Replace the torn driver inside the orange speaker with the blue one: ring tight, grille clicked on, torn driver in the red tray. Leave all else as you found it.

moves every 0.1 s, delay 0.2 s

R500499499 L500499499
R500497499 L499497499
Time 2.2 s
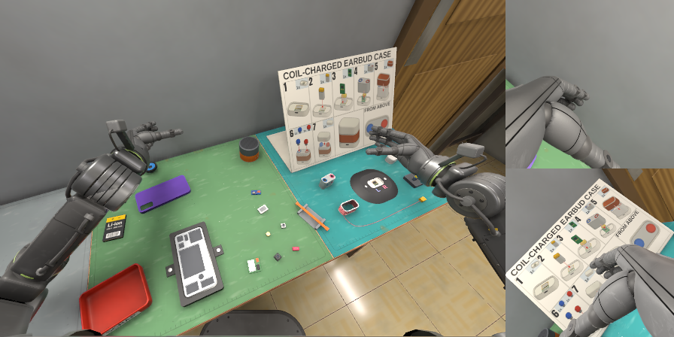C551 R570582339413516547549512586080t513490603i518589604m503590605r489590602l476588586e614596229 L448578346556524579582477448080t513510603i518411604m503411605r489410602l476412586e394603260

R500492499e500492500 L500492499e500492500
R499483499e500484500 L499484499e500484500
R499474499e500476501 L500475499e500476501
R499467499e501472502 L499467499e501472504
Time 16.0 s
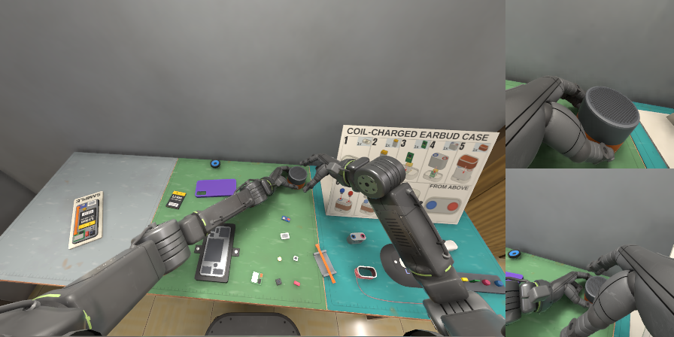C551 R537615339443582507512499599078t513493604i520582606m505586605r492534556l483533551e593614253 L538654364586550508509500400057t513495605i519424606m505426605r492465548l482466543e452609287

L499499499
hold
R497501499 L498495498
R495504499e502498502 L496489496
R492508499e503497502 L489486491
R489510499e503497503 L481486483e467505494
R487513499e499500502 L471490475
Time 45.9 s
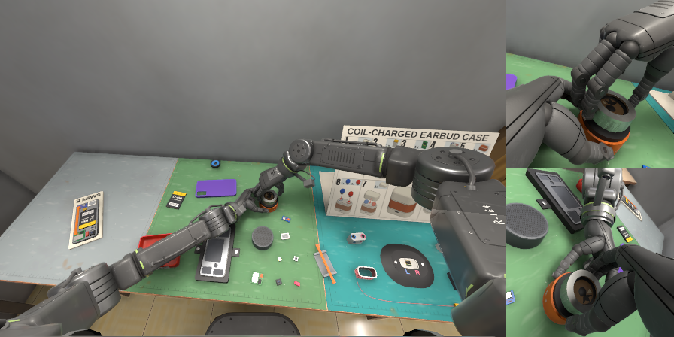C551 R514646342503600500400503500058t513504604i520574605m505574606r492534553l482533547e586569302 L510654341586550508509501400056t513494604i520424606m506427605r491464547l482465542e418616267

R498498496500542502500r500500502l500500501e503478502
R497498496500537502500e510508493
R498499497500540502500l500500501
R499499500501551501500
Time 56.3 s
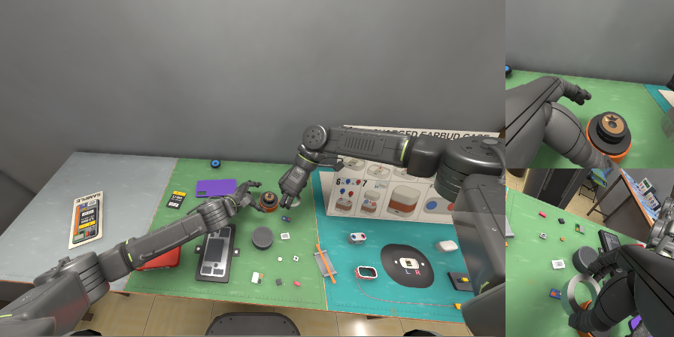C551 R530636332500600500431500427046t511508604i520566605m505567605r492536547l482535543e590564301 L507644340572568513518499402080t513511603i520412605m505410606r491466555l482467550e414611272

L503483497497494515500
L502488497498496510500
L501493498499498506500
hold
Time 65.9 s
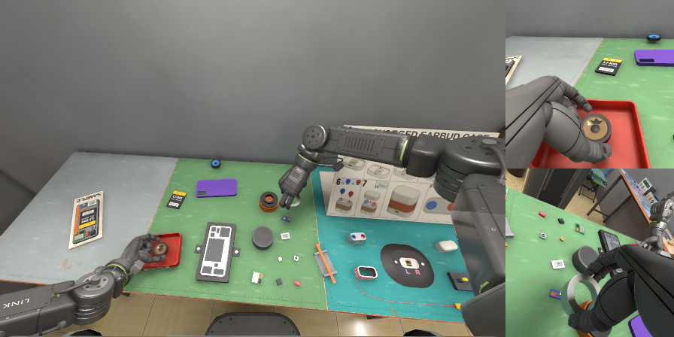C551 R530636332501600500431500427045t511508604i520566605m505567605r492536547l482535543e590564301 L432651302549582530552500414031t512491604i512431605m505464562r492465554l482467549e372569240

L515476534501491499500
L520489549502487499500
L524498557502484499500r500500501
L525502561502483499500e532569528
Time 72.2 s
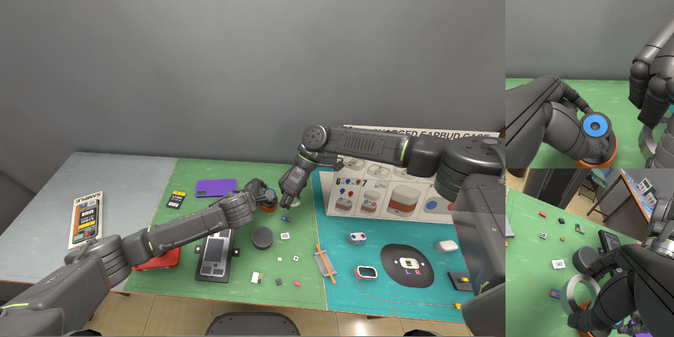C551 R530636332500600500431500427046t512508605i519566605m506567605r492536547l482535543e590564301 L513641341562576517526500404022t512485604i512438605m505462553r491464547l482465543e422610280

L500500499
L500503499
L500506500
L499509500
L499510500
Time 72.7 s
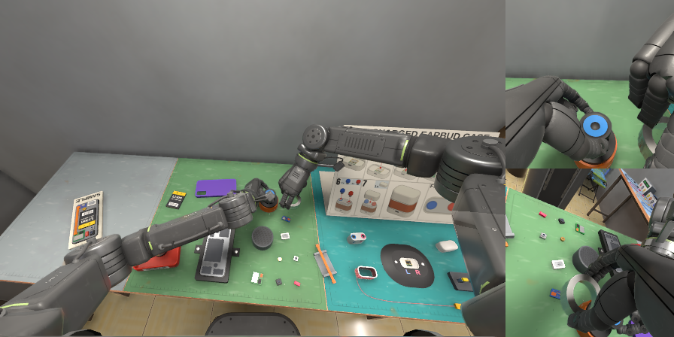C551 R530636332500600500431500427046t512508605i519566605m506567605r492536547l482535543e590564301 L513642341563576517526500404022t512485604i512438605m505462553r491464547l482465543e423611279

L499510499
L500509499
hold
L499504499
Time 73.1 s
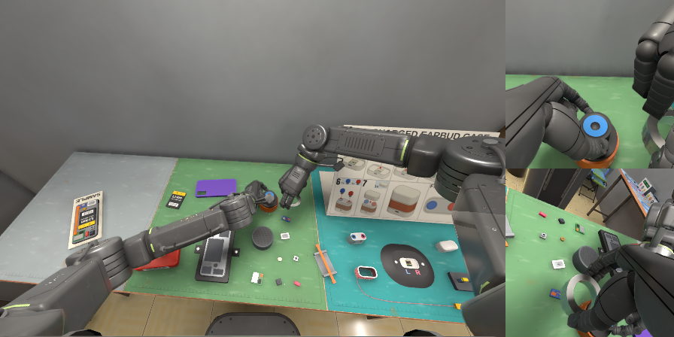C551 R530636332500600500431500427046t512508605i519566605m506567605r492536547l482535543e590564301 L513645341563576517526500404022t512485604i512438605m505462553r491464547l482465543e423611278

hold
hold
hold
L500500499
Lt500492499i501508499
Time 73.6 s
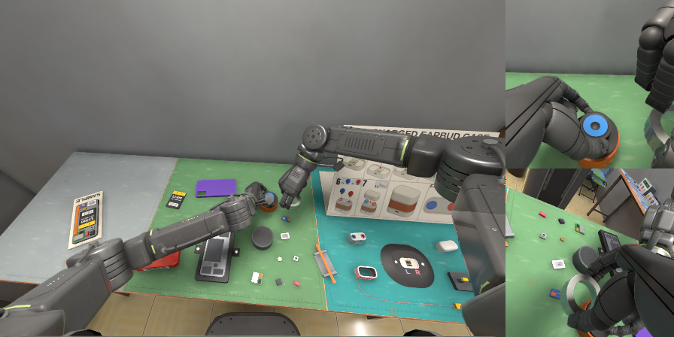C551 R530636332500600500431500427046t512508605i519566605m506567605r492536547l482535543e590564301 L513646341563576517526500404024t512487604i512438606m505462553r491464547l482465543e423612278

Lt499500500i500501500
Rt500517498m499492498 Lt500501500i500499500
Lt500502500i500498500
Lt500502500i500498500
Lt500503500i500497500
Lt500505500i500494500m500501504r500500502l500500501
Lt500503500m500501506r500501503l500502504
Lt500501500m500501507r500502506
Lm500500505l500501502
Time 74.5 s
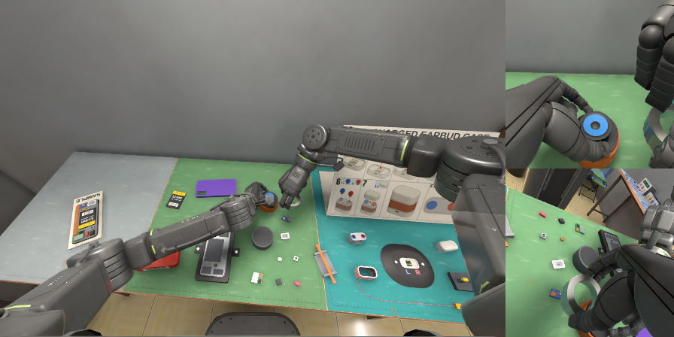C551 R530636332500600500431500427046t511508605i519566605m505567605r492536547l482535543e590564301 L513647341563576517526500404029t512490604i512434606m505463553r491464547l482465543e423612278

L496496498500500499500t501504500i501495500m500500504r500500503l500500501
L490491497500501498500t501510500i501490500r500500502l501500501
L482488496501503494500t500515500i500485500r500500502
L475490496502506489500t500516499i500485498l500500501
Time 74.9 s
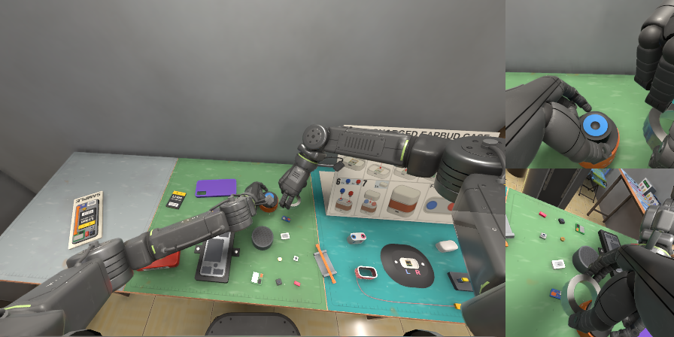C551 R530636332500600500431500427046t511508605i519566605m505567605r492536547l482535543e590564301 L513646341563576517526500404034t513493604i512428606m505464561r492466553l482467547e422612278

L470494497503509484500l500500501
L470497497504510480500r500500501l500500501e461488482
L471499497504510480500l500500501
L475500497504509482500l500500502
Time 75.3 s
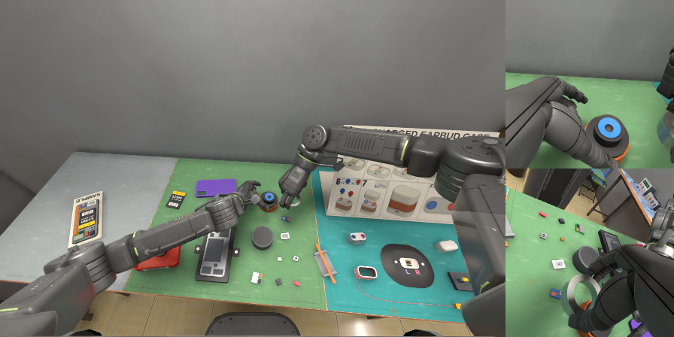C551 R530636332500600500431500427046t511508605i519566605m505567605r492536547l482535543e590564301 L506643340572568514520499402059t513509604i512412604m505464562r492466555l482467548e411609273

L481501497503507486500
L488500498
hold
hold
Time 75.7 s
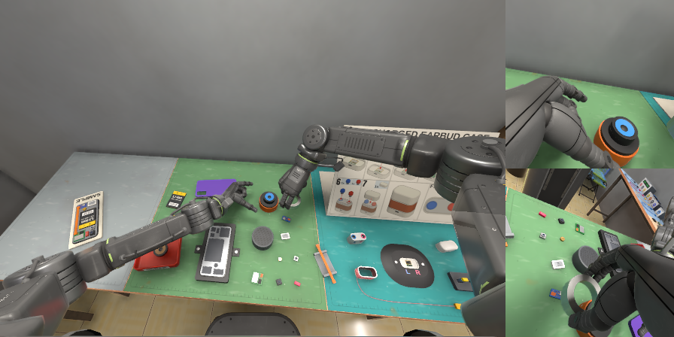C551 R530636332500600500431500427046t511508605i519566605m505567605r492536547l482535543e590564301 L499643340585552509510500401060t513510603i513411604m505464562r492466556l482467550e404607269

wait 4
L501500499
hold
L501500499
L501499499
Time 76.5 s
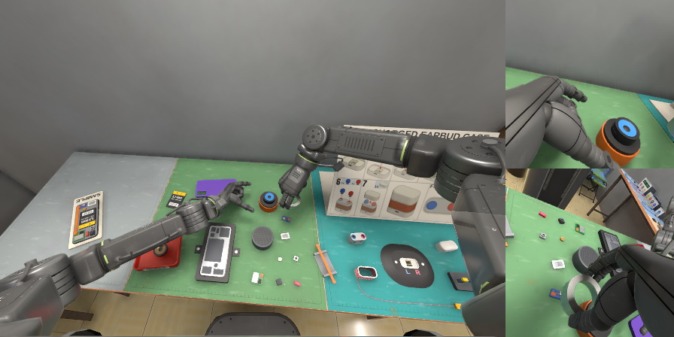C551 R530636332501600500431500427046t511508605i519566605m505567605r492536547l482535543e590564301 L498643340586550508510500400060t513510603i513411604m505464562r492466556l482467550e404607268

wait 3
Li501500500m500500504
Li504500501m499496520
Li506500501m499476538
Li506500501m500456538
Lm501455523
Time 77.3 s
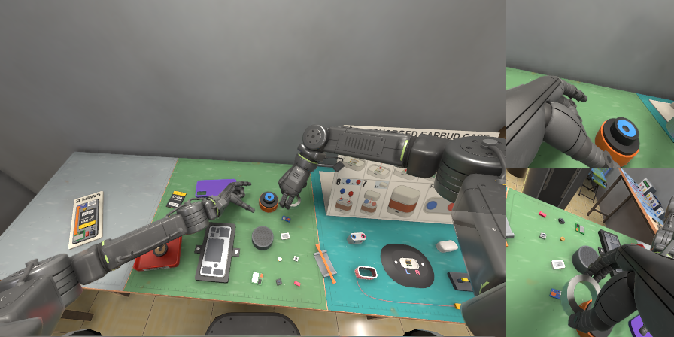C551 R530636332501600500431500427046t511508605i519566605m505567605r492536547l482535543e590564301 L498643340586550508510500400061t513510603i515411604m505463574r492466556l482467550e404607268

Lm501466507
Lm501483500
hold
R499499499 L501500499t500498501i500501501m500501500
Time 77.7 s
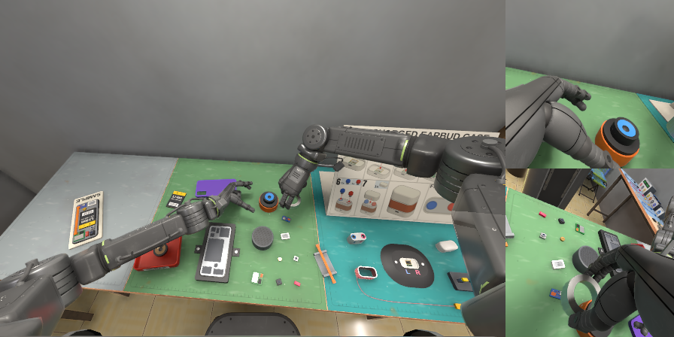C551 R530636332501600500431500427046t511508605i519566605m505567605r492536547l482535543e590564301 L498643340586550508510500400080t513511603i520413605m505415606r492466556l482467550e404607268

R492499504 L508505501t500495502i500502501
R483500509500501500500 L516511502t500482504i500509503m500510501r500500498l501500498
R473501515 L523516503t500497501i500501500m500501500r500500499l501500500
R467502518500502501500 L526519504t500503499i500499499r500500501
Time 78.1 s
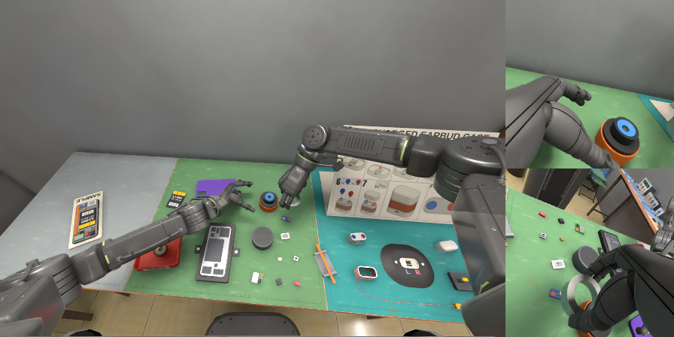C551 R529636333501600500431500427046t511508605i519566605m505567605r492536547l482535543e588565302 L499644340586550508510500400080t513507604i520414605m505413605r492466556l482467550e406608269

R465503519 L524518503t500508498r500500501l500500501
R468505517501502501500 L520517502500500500500
R476509512 L516514501
R485512507e479507505 L513512500t500497500i500504500m500502500
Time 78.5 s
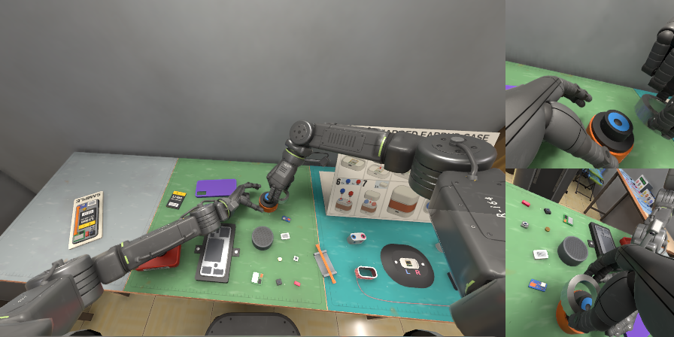C551 R519637338500600499430499428046t511508605i519566605m505567605r492536547l482535543e577568306 L507650341586550508509500400079t513507604i520415605m505414605r492466556l482467550e414613269

R493510503 L509508500t500491500i500510500m500508500
L506505500500500500500t500487500i500513500m500512500
Lt500489500i500513500m500512500
R500500499 Lt500501500i500506500m500512500
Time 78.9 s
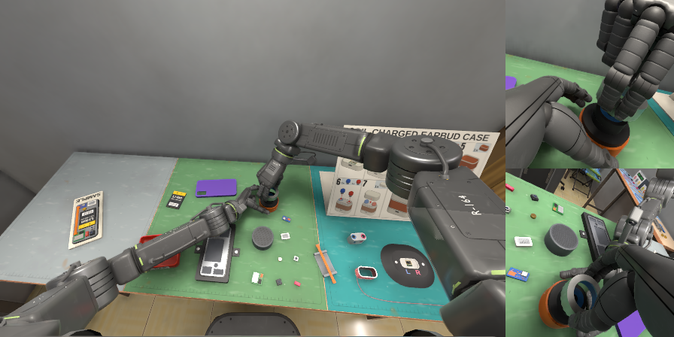C551 R514640341500600500429500429046t511508605i519566605m505567605r492536547l482535543e572569307 L511653341586550508509500400069t513502605i520421605m505419605r492466556l482467550e418615269

Lt500491501i500506501m500502500
Lt501472498i499513500m500508499r500500498l500500498
Lt503453490i499519498m500514496
Lt503451487i498524496m499519495r500500497l501500498
